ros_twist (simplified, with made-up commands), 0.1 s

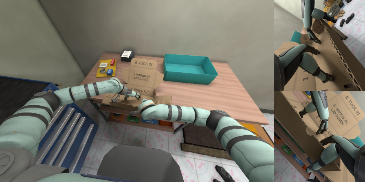R 412 1 815, 0 0 -100, 100 5 0, 81, tips 12 -9 103, 18 89 104, 3 88 105. L 482 88 813, 18 0 -98, -15 99 -3, 81, tips 13 8 102, 17 -82 106, 3 -90 105. Base. Head 6 46. Camera 127 9 1370, 61 8 -79, 11 -99 -1

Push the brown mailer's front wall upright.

right_twist: {linear: {x: 0.000, y: 0.000, z: 0.000}, angular: {x: 0.00, y: 0.00, z: 0.00}}
right_gripper: {position: 0.081}
right_thumb: {thumb_x: 0.000, thumb_y: 0.000, thumb_z: 0.000}
right_index: {index_x: 0.000, index_y: 0.000, index_z: 0.000}
right_middle: {middle_x: 0.000, middle_y: 0.000, middle_z: 0.000}
left_twist: {linear: {x: 0.000, y: 0.000, z: 0.000}, angular: {x: 0.00, y: 0.00, z: 0.00}}
left_gripper: {position: 0.067}
left_thumb: {thumb_x: 0.000, thumb_y: 0.000, thumb_z: 0.000}
left_index: {index_x: 0.009, index_y: -0.002, index_z: -0.003}
left_middle: {middle_x: 0.000, middle_y: 0.000, middle_z: 0.000}
cmd_vel: {linear: {x: 0.000, y: 0.000}, angular: {z: 0.00}}
head: {pan: 0.00, tilt: 0.00}
